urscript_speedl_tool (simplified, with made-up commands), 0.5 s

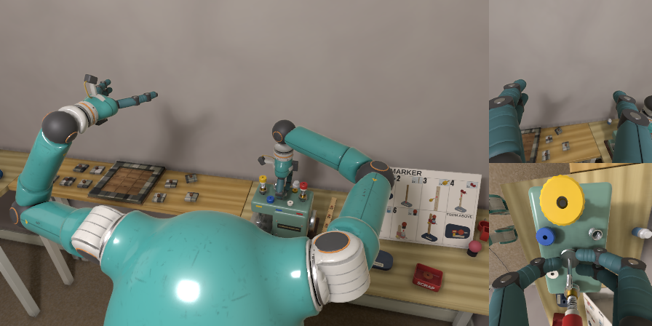R 97 808 943, 1 100 -1, 30 0 95, 17, tips 0 -20 130, 12 15 130, -12 14 130. L -327 418 924, 40 7 91, 91 2 -40, 126, tips 0 75 145, 12 -74 147, -12 -74 147. Base. Camera 985, -2 59 81, 100 4 0

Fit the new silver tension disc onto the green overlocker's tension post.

right: speedl(in_tool([0.000, 0.000, -0.007, 0.00, 0.00, 0.00]), a=5)
right: rq_move(202)
right: set_thumb([0.000, -0.016, 0.003])
right: set_index([0.000, 0.015, 0.003])
right: set_middle([0.000, 0.016, 0.004])
left: speedl(in_tool([0.000, 0.000, 0.000, 0.00, 0.00, 0.00]), a=5)
left: rq_move(0)
left: set_thumb([0.000, 0.000, 0.000])
left: set_index([0.000, 0.000, 0.000])
left: set_middle([0.000, 0.000, 0.000])
set_base([0.000, 0.000, 0.000])
